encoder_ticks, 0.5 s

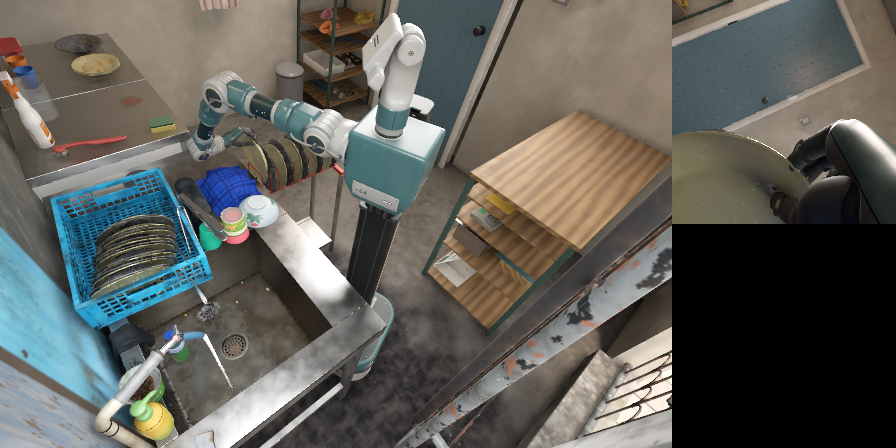R joints -6 94 -84 66 -69 92 -54, -135 -603 368, -58 51 -63, -78 -13 62, 0, tips 16 50 122, 21 63 125, 4 59 125, -12 55 119, -28 61 109. Torso joints 732. Base. Camera 771 194 1251, -61 -26 -75, -48 87 9
1977,3119,1093,2803,1267,3098,1431,0,16,50,122,21,63,125,4,59,125,-12,55,119,-28,61,109,732,0,0,2048

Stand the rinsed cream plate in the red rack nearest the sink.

1958,3103,1058,2790,1412,2928,1455,0,17,67,113,20,47,119,4,52,122,-12,55,120,-28,61,109,732,0,0,2048
